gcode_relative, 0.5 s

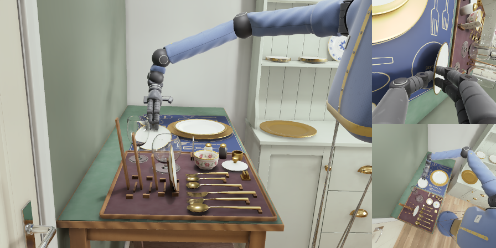R 838 -305 64, -14 69 -71, -13 70 70, 0, tips 0 -11 177, 15 10 177, -15 10 178. Base. Camera 475 1109 510, 15 -95 -28, -99 -16 3

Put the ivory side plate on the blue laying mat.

G91 G1 X0.4 Y-5.7 Z-18.2
M100 (index) 0.0 1.1 0.3
M100 (middle) 0.0 1.3 0.3
